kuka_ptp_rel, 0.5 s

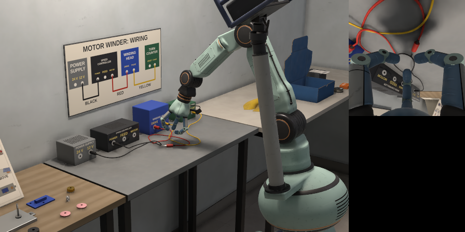R joints -3 9 114 18 29 -131, 474 62 869, 28 17 -94, -48 88 2, 30, tips 0 -23 133, 20 11 133, -20 12 132. Torso joints 141. Base. Camera -852 1686 1616, 60 -74 -31, -78 -63 0

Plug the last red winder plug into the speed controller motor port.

PTP_REL {A1 -1.63, A2 0.17, A3 -1.05, A4 -4.36, A5 4.16, A6 -6.45}
GRIP(30.2)
